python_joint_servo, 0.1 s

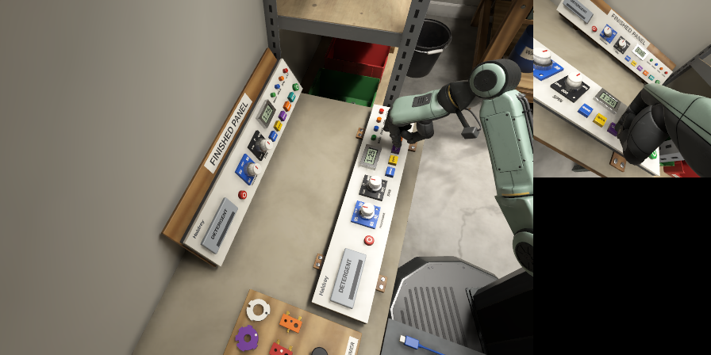R joints 74 2 121 29 -98 -42, 298 -371 910, 0 0 -100, 93 -36 0, 0, tips 27 53 97, 23 58 149, 8 52 90, -14 49 80. Torso joints 674. Camera 562 160 1646, 10 -51 -85, -99 -2 -10
arm.servo_j([1.299, 0.035, 2.120, 0.510, -1.713, -0.739])
arm.gripper.move(0.000)
arm.move_thumb(0.027, 0.053, 0.097)
arm.move_index(0.023, 0.058, 0.149)
arm.move_middle(0.008, 0.052, 0.090)
arm.move_ring(-0.014, 0.049, 0.080)
torso.move(0.674)

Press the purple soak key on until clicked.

arm.servo_j([1.257, 0.090, 2.082, 0.488, -1.712, -0.702])
arm.move_thumb(0.028, 0.054, 0.097)
arm.move_index(0.023, 0.059, 0.150)
arm.move_middle(0.008, 0.052, 0.089)
